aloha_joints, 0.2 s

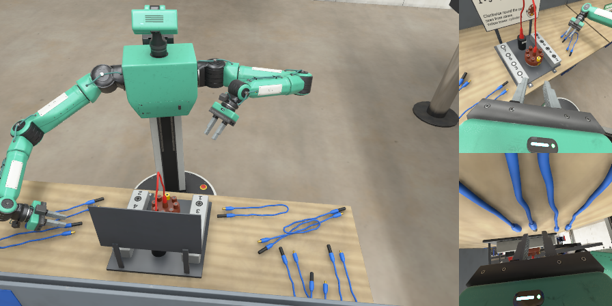R joints 47 58 -51 64 125 -89 79, 594 -432 40, -8 81 -58, -99 -11 -1, 28. L joints 91 72 -72 137 93 -56 14, 467 176 317, 43 -60 -68, -81 -58 0, 34. Torso joints 657. Base. Camera 1588 14 1219, -73 16 -66, 18 98 4
[1.582, 1.255, -1.257, 2.389, 1.625, -0.977, 0.249, 0.31, 0.825, 1.019, -0.899, 1.124, 2.184, -1.560, 1.379, 0.25, 0.657, 0.000, 0.000, 0.000]

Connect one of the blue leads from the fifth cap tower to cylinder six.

[1.582, 1.255, -1.258, 2.389, 1.625, -0.977, 0.249, 0.31, 0.775, 1.023, -0.874, 1.142, 2.193, -1.495, 1.301, 0.25, 0.657, 0.000, 0.000, 0.000]
